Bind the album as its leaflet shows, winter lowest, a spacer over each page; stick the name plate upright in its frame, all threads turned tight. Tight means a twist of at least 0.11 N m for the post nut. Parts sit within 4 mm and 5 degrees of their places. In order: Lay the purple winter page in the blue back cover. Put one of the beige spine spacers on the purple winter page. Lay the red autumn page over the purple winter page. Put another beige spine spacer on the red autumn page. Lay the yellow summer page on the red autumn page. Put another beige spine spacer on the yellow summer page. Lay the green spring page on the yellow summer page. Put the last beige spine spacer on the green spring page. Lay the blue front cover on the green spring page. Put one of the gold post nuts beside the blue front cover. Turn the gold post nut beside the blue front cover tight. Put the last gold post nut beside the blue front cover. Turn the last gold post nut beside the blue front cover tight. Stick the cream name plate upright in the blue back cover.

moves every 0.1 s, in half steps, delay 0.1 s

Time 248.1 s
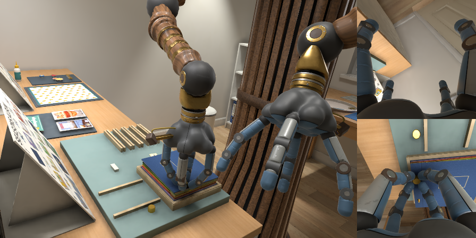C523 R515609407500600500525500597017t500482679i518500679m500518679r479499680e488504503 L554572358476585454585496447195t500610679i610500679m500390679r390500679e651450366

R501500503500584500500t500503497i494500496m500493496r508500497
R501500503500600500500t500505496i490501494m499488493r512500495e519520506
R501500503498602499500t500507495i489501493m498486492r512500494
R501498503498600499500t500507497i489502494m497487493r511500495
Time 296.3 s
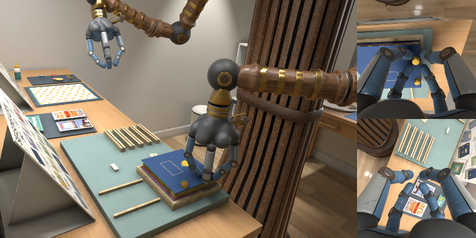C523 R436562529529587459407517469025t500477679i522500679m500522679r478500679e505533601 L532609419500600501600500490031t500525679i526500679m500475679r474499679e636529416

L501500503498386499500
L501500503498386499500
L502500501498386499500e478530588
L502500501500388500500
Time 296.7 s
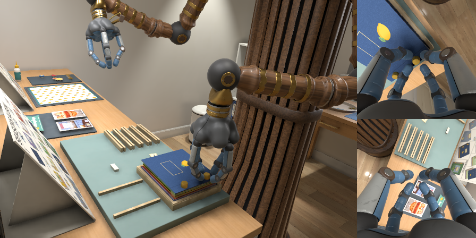C523 R436562529529586459407517469025t500477679i522500679m500522679r478500679e505533601 L532609419500600500571500571031t500525679i526500679m500475679r474499679e635539438

L502498501500394500500
L502500501498402499500
L502500501498412499500t500497500i498500501m500503500r504501500e490506511
L504500501500436500500t500495500i496500501m500505500r506501500e498500493
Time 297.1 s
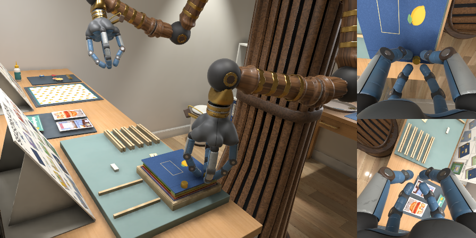C523 R436562529529586459407517469025t500477679i522500679m500522679r478500679e505533601 L532609419500600500497500600031t500525679i526500679m500475679r474499679e631543451

L504502501500460500500t500494500i495500500m500505500e500496485
L502502501500482500500t500494500i494500500m500506500r507500500e501496484
Lt500494500i493500500m500506500r506500500
Lt500494500i494500500m500506500r507500500e503496484
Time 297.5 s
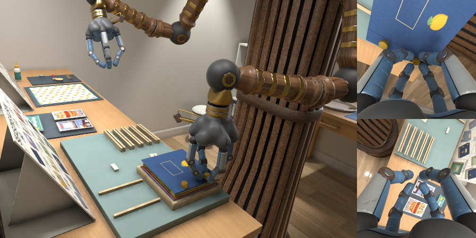C523 R436562529529587459407517469025t500477679i522500679m500522679r478500679e505533601 L532609419500600500463501593019t500519679i521500679m500480679r480500680e632542448

L503498499500510500500t500500499i493500499m500506499r504500499
L504500499500550500500t500496497i495500497m500505497r506500497
L504500499502590501500t500493495i491500494m500509494r510500494
L502500501502608501500t500489495i487500492m500512493r513499492
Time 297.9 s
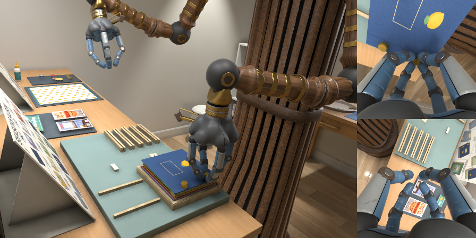C523 R436562529529586459407517469025t500477679i522500679m500522679r478500679e505533601 L532609419500600499479501598015t500518680i518500680m500483680r483501680e633541443

L503500499499610502500i487501492m500512493r513499492
L503498499499610502500m501512493
L503498499502608501500e499454405
L503498499502598501500e494460427
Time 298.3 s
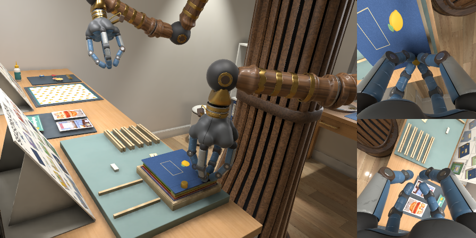C523 R436562529529587459407517469025t500477679i522500679m500522679r478500679e505533601 L532610419500600499549501587013t500516679i517499679m500483679r484501679e636533423

L503498499502588501500
L502498501500586500500
L502498501500596500500
L502498501502606501500i488503493r513499493
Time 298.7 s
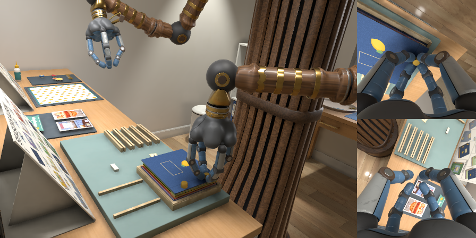C523 R436562529529587459407517469025t500477679i522500679m500522679r478500679e505533601 L532610419500600499597500524013t500516679i517499679m500483679r484500679e634523406

L502498501502610501500
L504498501500610500500
L504498501500610500500
L504498501502610501500
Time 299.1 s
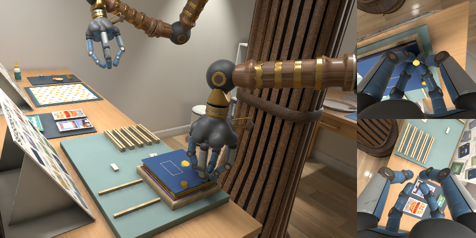C523 R436562529529587459407517469025t500477679i522500679m500522679r478500679e505533601 L532610419500600499589500454013t500516679i517500679m500483679r484500679e626507388

L504498501503610499500
L504498501501610498500
L502498501500608500500
L502498501502608501500
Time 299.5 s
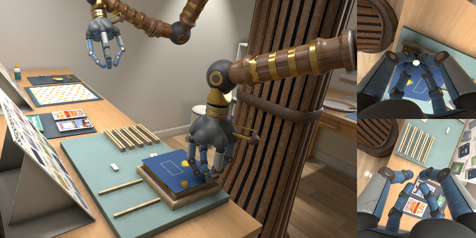C523 R436562529529587459407517469025t500477679i522500679m500522679r478500679e505533601 L532610419500600499514499401013t500516679i517500679m500483679r484500679e613490375

L504498501501610498500
L502498501501610498500
L502498501501610498500
L502498501500610500500
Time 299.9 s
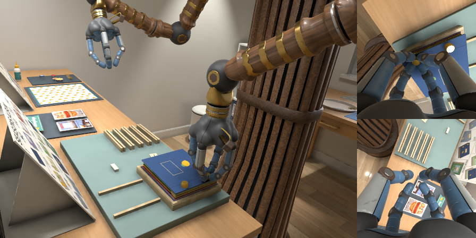C523 R436562529529587459407517469025t500477679i522500679m500522679r478500679e505533601 L532610419500600499444499417013t500516679i517500679m500483679r484500679e596474369

L504498501500610500500
L504498499501606498500
L503498499501598498500e435456513
L503498499501592498500e472486508
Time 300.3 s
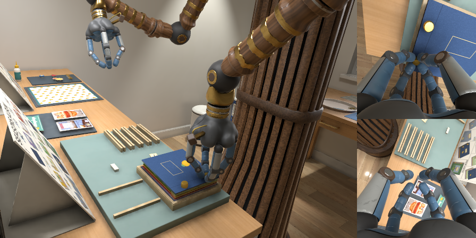C523 R436562529529587459407517469025t500477679i522500679m500522679r478500679e505533601 L532610419499600499401499486013t500516679i517500679m500483679r484500679e577459370

L504498499500592500500e493496502
L504500499500592500500e497500501
L503500499500570500500e497502501
L503500499500532500500
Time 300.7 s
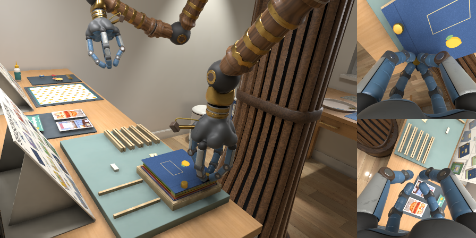C523 R436562529529587459407517469025t500477679i522500679m500522679r478500679e505533601 L532610419500600500422500562013t500516679i517500679m500483679r484500679e575457371

hold
Lt500491495i488502494m501513493
L502500501498500499500
hold
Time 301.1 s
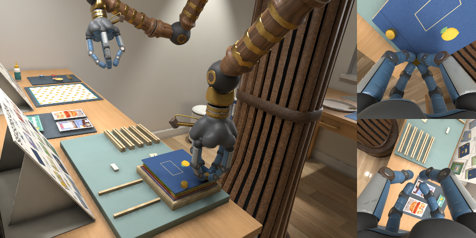C523 R436562529529587459407517469025t500477679i522500679m500522679r478500679e505534601 L532610419500600500431499573013t500516679i517500679m500483679r484500679e575457371

hold
L503498499500502500500t500495498i494501497m501507497r506500497
Lt500500501i499500500m500501500r501500500
L502496501500496500500t500501500i501500500m500499500r499500500
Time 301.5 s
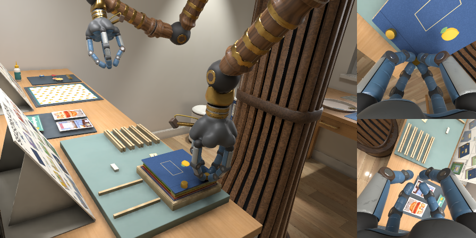C523 R436562529529587459407517469025t500477679i522500679m500522679r478500679e505534601 L532610419500600500432500573013t500516679i517500679m500483679r484500679e574457371

L502496501500480500500t500502500i502500500m500498500r499500500e518516497
L502498501500442500500t500502499i502500499m500498499r498500499
L504498499500404500500t500503499i503500499m500498499r498500499
L504498501500388500500t500507500i507500500m500493500r492500499
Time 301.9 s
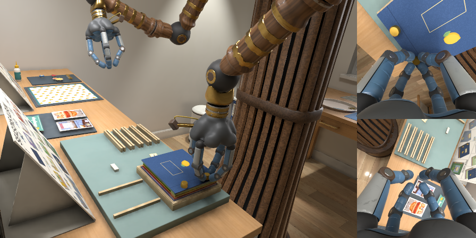C523 R436562529529586459407517469025t500477679i522500679m500522679r478500679e505533601 L532609419500600500418500557018t500519680i519500679m500481679r481500680e580460369

L504500501499386502500t500506500i505500500m500494500r493500500
L502500501497386501500t500504500r495500500e587580511
L501500503498384499500
L501500503500384500500
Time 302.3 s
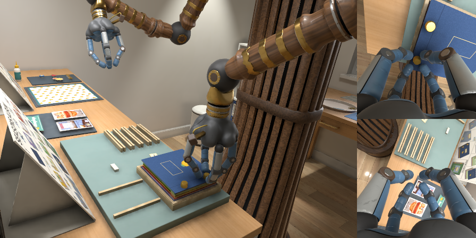C523 R436562529529587459407517469025t500477679i522500679m500522679r478500679e505533601 L532609419500600500401500485029t500525679i524500679m500475679r475500679e599476369

L502500501499386502500
L502500501497386501500
L501500503498386499500e563584554
L502500501500386500500
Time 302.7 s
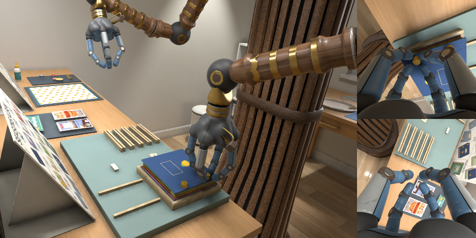C523 R436562529529587459407517469025t500477679i522500679m500522679r478500679e505534601 L532609419500600500459500409031t500525679i525500679m500474679r475500679e616493377

L502500501499386502500
L499500502498386499500
L499500502498386499500e536580585
L501500503498386499500
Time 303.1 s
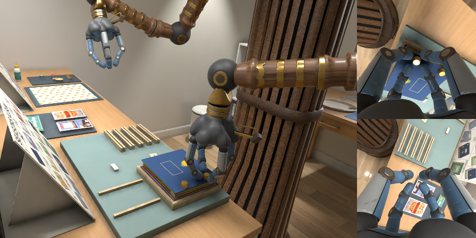C523 R436562529529587459407517469025t500477679i522500679m500522679r478500679e505533601 L532609419500600501544501410031t500525679i525500679m500474679r475500679e629511391

L501500503498386499500
L501500503498386499500
L503500503498386499500e510564606
L502500501498386499500
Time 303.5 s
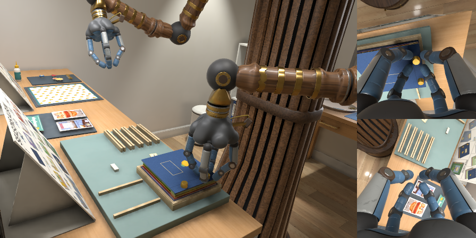C523 R436562529529587459407517469025t500477679i522500679m500522679r478500679e505533601 L532609419500600501597500477031t500525679i525500679m500474679r475500679e635527412

L502500501498386499500
L501500503498386499500e486544603
L501500503498386499500
L501500503498388499500
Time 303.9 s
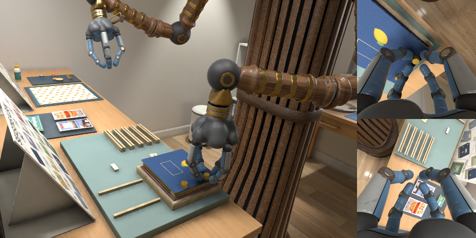C523 R436562529529586459407517469025t500477679i522500679m500522679r478500679e505533601 L532609419500600501579500561031t500525679i525500679m500474679r475500679e635538435

L501500503498392499500e478520569
L502500501500398500500
L502498501500406500500
L502500501498420499500t500494500i495500500m500505500r505500500e494502504
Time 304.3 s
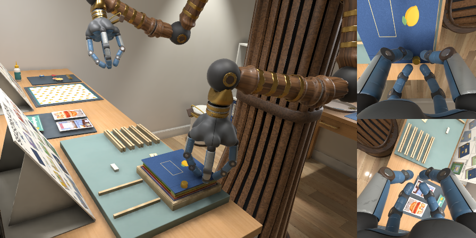C523 R436562529529586459407517469025t500477679i522500679m500522679r478500679e505533601 L532609419500600500508500600031t500525679i525500679m500474679r475500679e632543450

L502502501498444499500e500498487
L503504499500470500500t500494500r505500500e503498484
Lt500494500i495500500m500505500r505500500e504496482
Lt500495500i495500500m500505500r505500500
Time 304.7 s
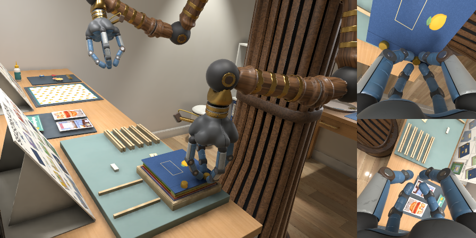C523 R436562529529586459407517469025t500477679i522500679m500522679r478500679e505533601 L532610419500600500464500593021t500519679i521500679m500479679r479500679e632543449

Lt500499500i495500500m500505500r505500500e504496482
L504500499500524500500t500500499i497500500m500506500r506500500
L504502499500568500500t500495497i495500497m500505497r505500497
L503502499500600500500t500491496i491500495m500508495r508500495
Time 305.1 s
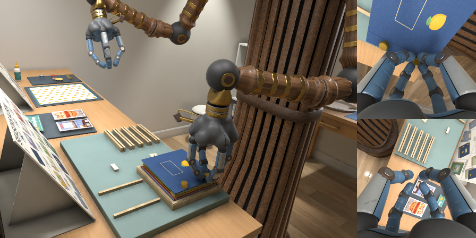C523 R436562529529586459407517469025t500477679i522500679m500522679r478500679e505533601 L532609419500600500466500594016t500517680i518500680m500482680r482500680e633541444

L503502499500610500500t500489495i487501492m500512492r511499492
L503500499502610501500
L503500499502610501500
L503498499501606503500e500458422
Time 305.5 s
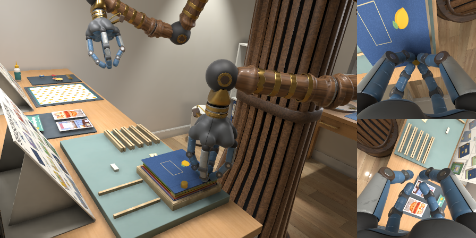C523 R436562529529587459407517469025t500477679i522500679m500522679r478500679e505533601 L532610419501600499537501593013t500516679i517500679m500483679r484500679e635534425

L503498499501596503500
L503498499500586500500
L503498499500590500500
L502498501502602501500e476442419
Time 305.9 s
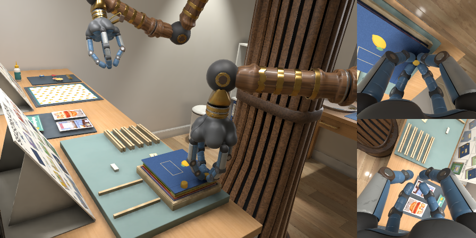C523 R436562529529587459407517469025t500477679i522500679m500522679r478500679e505533601 L532610419500600500591500541013t500516679i517500679m500483679r483500678e634525408

L502498501502610501500
L502498501500612500500
L502498501500610500500
L502498501502610501500
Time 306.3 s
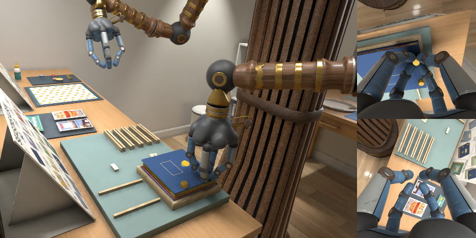C523 R436562529529587459407517469025t500477679i522500679m500522679r478500679e505533601 L532610419500600499589499455013t500516679i517500679m500483679r483500678e628510390

L502498501502610501500
L502498501500610500500
L504498501500610500500i489502494m502511494
L504498501503610499500
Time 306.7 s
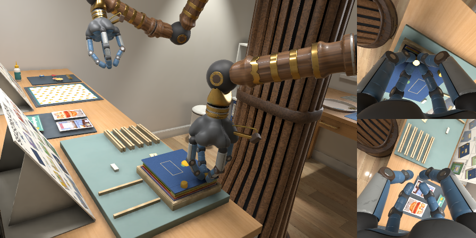C523 R436562529529587459407517469025t500477679i522500679m500522679r478500679e505533601 L532610419500600499526499403013t500516679i517500678m500483678r483500678e615493377

L502498501501608498500
L501498503500608500500
L503498503502610501500
L504498501501610498500
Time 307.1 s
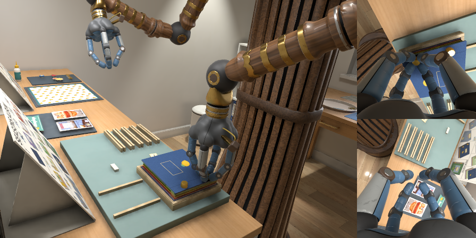C523 R436562529529587459407517469025t500477679i522500679m500522679r478500679e505533601 L532610419500600499446499416013t500516679i517500678m500483679r483500678e599477370

L502498501501610498500
L502498501500610500500
L502498501500604500500
L503498499501596498500e448464511
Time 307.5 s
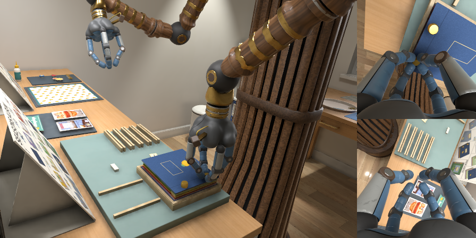C523 R436562529529587459407517469025t500477679i522500679m500522679r478500679e505534601 L532610419499600499401499485013t500515679i517500678m500482679r483499678e581462369

L503498499501592498500e484492505
L504498499500590500500t500492496m501513493r511500494e495500503
L504498499500586500500e493496502
L504498499500556500500e495500503
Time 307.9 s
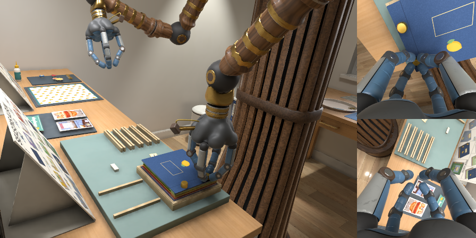C523 R436562529529586459407517469025t500477679i522500679m500522679r478500679e505533601 L531610419499600500416500554013t500515679i517500678m501482679r483499678e575457371

L502498501501520498500
hold
hold
L503498499498502499500t500493496i491501495m501510494r509500495
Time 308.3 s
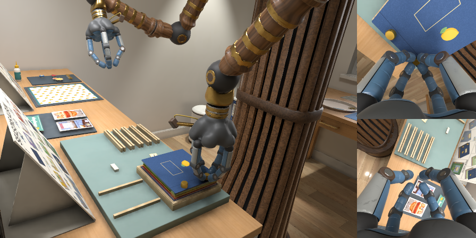C523 R436562529529587459407517469025t500477679i522500679m500522679r478500679e505533601 L532610419500600500432500574013t500515679i517500678m501482679r483499678e574457371

L504496499t500497499i496500498m500504498r503500498e500502500
L504496499500494500500t500501500i501500500m500499500r499500500
L502496501500480500500t500501500i501500500r499500500
L502496501500442500500t500501500i502500500m500498500r498500500
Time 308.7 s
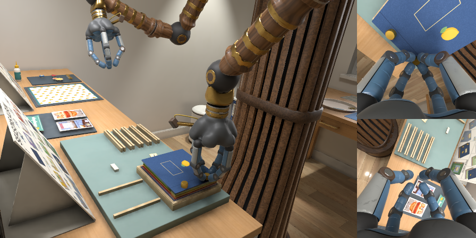C523 R436562529529586459407517469025t500477679i522500679m500522679r478500679e505534601 L532610419500600500431500573015t500517680i518500679m501482679r482500679e575458370

L502498501500406500500t500502500i502500500m500498500r498500500
L504498499499388502500t500506500i505500500m500495500r495500500
L504500499499386502500t500508499i506500500m500494500r494500500e592576502
L502500501500386500500t500506499m499496500
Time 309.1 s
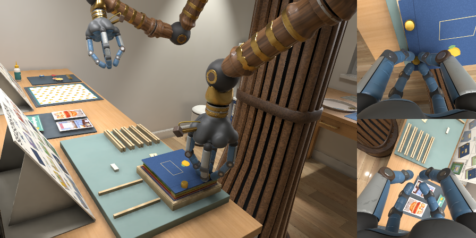C523 R436562529529586459407517469025t500477679i522500679m500522679r478500679e505534601 L532609419500600500402500519021t500520680i520500679m501479679r480499679e589467368

L501500503500386500500
L501500503497388501500e577582529
L502500501498388499500
L502500501500386500500
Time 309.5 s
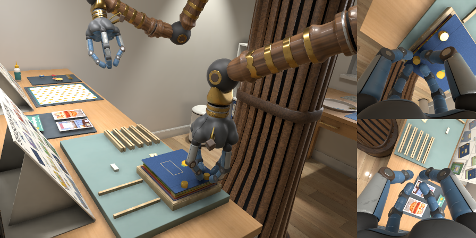C523 R436562529529587459407517469025t500477679i522500679m500522679r478500679e505533601 L532609419500600501416500446030t500526679i525500679m500475679r475499679e608485372

L502500501497386501500
L501500503497388501500
L499500502500388500500
L501500503500386500500e547582576
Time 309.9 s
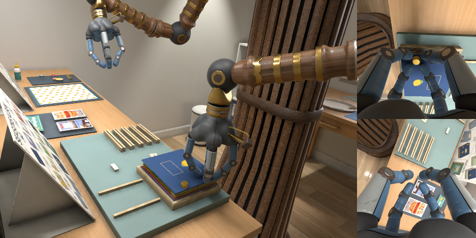C523 R436562529529587459407517469025t500477679i522500679m500522679r478500679e505533601 L532609419500600500488500401031t500526679i525500679m500475679r475499679e623502383

L501500503498386499500
L501500503498388499500
L502500501498388499500e524574594
L502500501498388499500
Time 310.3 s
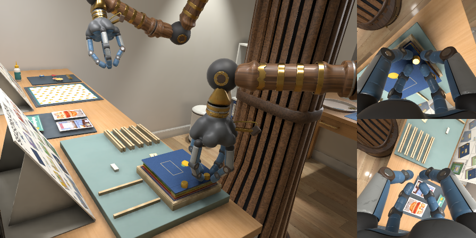C523 R436562529529587459407517469025t500477679i522500679m500522679r478500679e505533601 L532609419500600501576501435031t500526679i525500679m500475679r475499679e633519400

L501500503498386499500
L501500503498386499500
L501500503498388499500e493552607
L501500503498388499500
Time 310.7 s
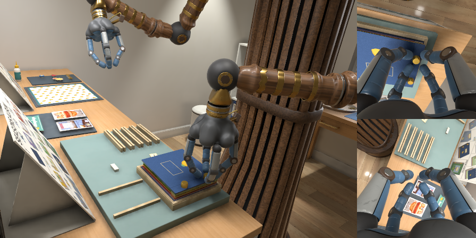C523 R436562529529587459407517469025t500477679i522500679m500522679r478500679e505533601 L532609419500600501599500517031t500526679i525500679m500475679r475499679e636533422

L501500503498388499500
L502500501498390499500e479530584
L502500501498392499500
L502500501500396500500
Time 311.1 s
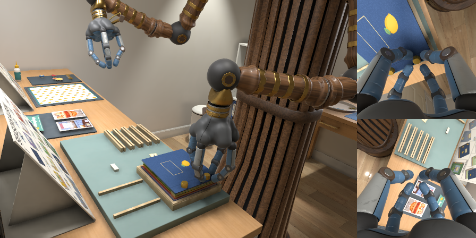C523 R436562529529586459407517469025t500477679i522500679m500522679r478500679e505533601 L532609419500600500552500586031t500526679i525500679m500475679r475499679e634541443

L502498501500402500500
L502500501500420500500t500495500i495500500m500505500r505501500e492502512
L502502501498446499500e499498489
L504504499500472500500t500495500i495500500m500505500e501496484
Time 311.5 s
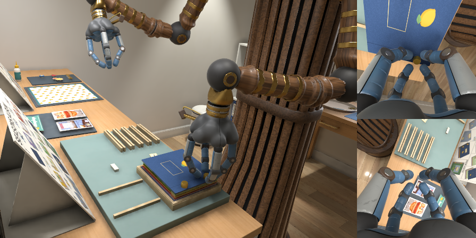C523 R436562529529586459407517469025t500477679i522500679m500522679r478500679e505533601 L531609419499600500482500598029t500525679i525500679m500476679r475500679e631543451

Lt500495500i494500500m500506500r505500500e503496484
Lt500495500i494500500m500505500r505500500e504496482
L502498501500502500500t500495500i494500500m500506500r505500500e502496482
L502500501500528500500t500501500i499500500r503500500
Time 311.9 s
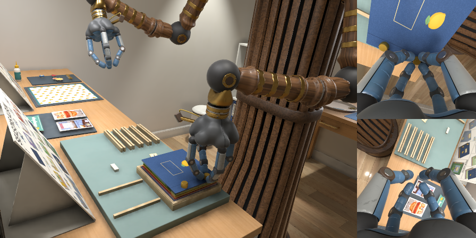C523 R436562529529587459407517469025t500477679i522500679m500522679r478500679e505533601 L532610419500600500469500595018t500519679i519500679m500481679r480500679e633542447

L502500501500572500500t500496497i493500496m500508496r507500496
L504502501500600500500t500491494i487501492m501513491r513499492
L502502501500608500500t500487493i482501489m504518488r516499490
L502500501502610501500m507517490r514499492
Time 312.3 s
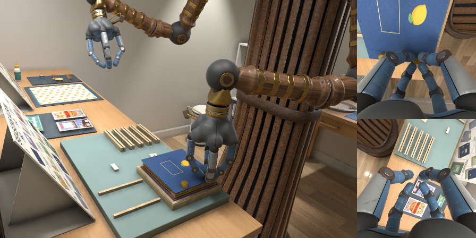C523 R436562529529586459407517469025t500477679i522500679m500522679r478500679e505533601 L532610419500600499515501599015t500518679i517499680m496484680r484501678e635538436

L502498501502610501500i483503490m506514492
L502498501502604501500i483504490m506514492e499460426
L504498501502592501500m506514492
L504498501502586501500
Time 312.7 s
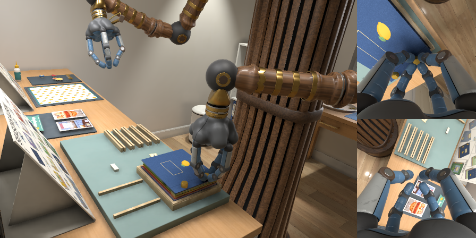C523 R436562529529587459407517469025t500477679i522500679m500522679r478500679e505533601 L531610419500600499583500557013t500518679i517498679m497485678r484500678e635529416

L502498501500594500500
L502498501500602500500i483504490m507514491
L504498499502608501500
L504498499502608501500e464432423
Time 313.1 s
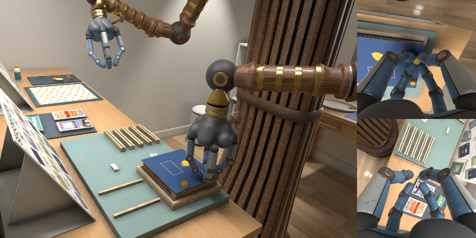C523 R436562529529587459407517469025t500477679i522500679m500522679r478500679e505533601 L531610419500600499600500498013t500518679i517499679m498485678r484500678e631517399

L503498499500608500500
L504498501500608500500i482505490m506514492r512502493
L502498501500608500500
L503498499500608500500
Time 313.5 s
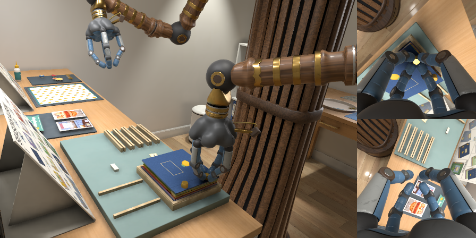C523 R436562529529587459407517469025t500477679i522500679m500522679r478500679e505533601 L532610419500600499558500418013t500517679i517499679m499485678r485499678e622502383

L504498499500610500500
L504498499500610500500m501514493r513500493
L503498499500608500500
L503498499501608498500
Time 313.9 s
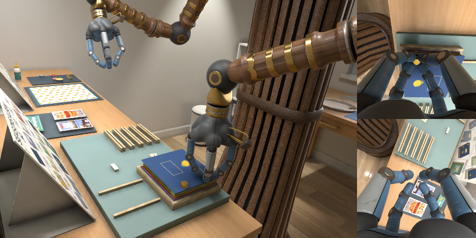C523 R436562529529587459407517469025t500477679i522500679m500522679r478500679e505533601 L532610419500600499478499402013t500517679i517501679m503485678r484501678e608485373

L503498499501608498500
L502498501500608500500
L502498501502608501500m499515492r515499492
L502498501501608498500
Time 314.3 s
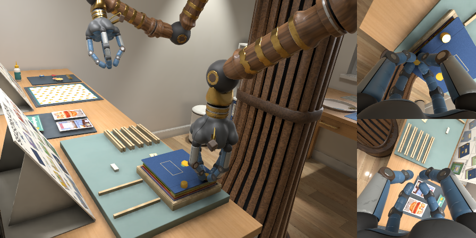C523 R436562529529587459407517469025t500477679i522500679m500522679r478500679e505533601 L532610419500600499413499450013t500517678i516502678m503484679r483502679e590469369

L502498501500604500500i485500491m498515491r516496491
L504498501500598500500e448464511
L504498501500594500500i486500492m501516491r516493491e482488505
L504498501500594500500i486502492m503517490r516491491e497500501
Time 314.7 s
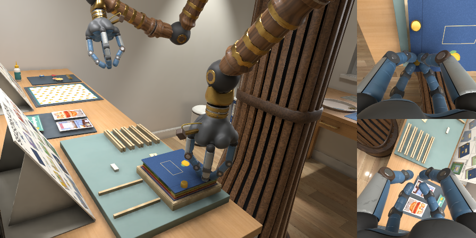C523 R436562529529587459407517469025t500477679i522500679m500522679r478500679e505533601 L531610419499600499402500518013t500516678i515502678m500483679r483505679e575457371

L504500501501580498500t500491495m505518490r515489491e497502501
L504500499501542498500
L504500499500512500500
Lt500492496i485498492r514489492
